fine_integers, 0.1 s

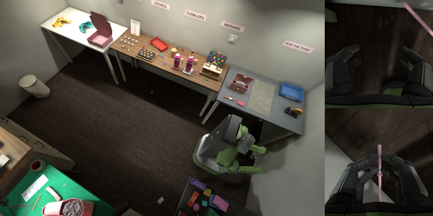R 495 13 100, 0 0 -100, -85 52 0, 2, tips 19 -7 146, 18 11 146, -18 11 146, -18 -7 146. L 475 245 170, 5 1 -100, 3 -100 0, 90, tips 18 53 147, 18 -53 147, -18 -53 147, -18 53 147. Base. Camera -464 -674 2202, -21 42 -88, 88 47 1
49489,1347,9960,-15359,27400,7,198,1859,-694,14601,1842,1105,14605,-1842,1075,14578,-1842,-719,14580,47468,24538,17019,-31353,-544,-857,8965,1843,5268,14652,1842,-5297,14658,-1842,-5270,14657,-1842,5268,14665,0,0,0

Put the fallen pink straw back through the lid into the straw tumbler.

49492,1355,9938,-15367,27402,2,0,1858,1012,13710,1842,-1506,13231,-1842,-1406,13249,-1842,1628,13230,47468,24541,17012,-31360,-545,-855,8965,1843,5268,14652,1842,-5297,14658,-1842,-5270,14657,-1842,5268,14665,-129,0,0
